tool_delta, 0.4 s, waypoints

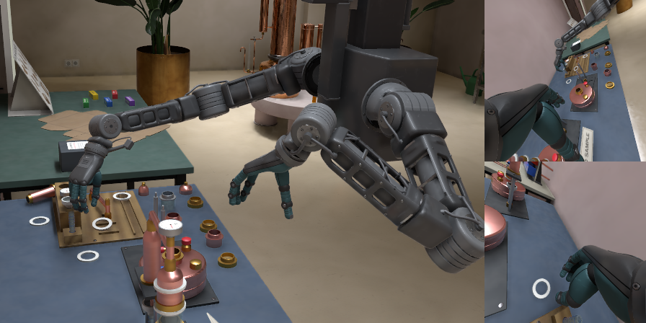R -386 716 1532, 0 100 0, -42 0 -91, 29, tips 15 25 125, 24 69 125, 6 69 125, -10 40 66. L 71 518 1149, 0 100 0, 82 0 -58, 96, tips 15 12 123, 21 -106 124, 4 -106 125, -13 -107 122. Base. Camera 851, 2 35 94, 100 -5 0

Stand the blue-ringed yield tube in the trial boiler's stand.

R421479523499500511500t500500499i500500500r500500500 L500500500
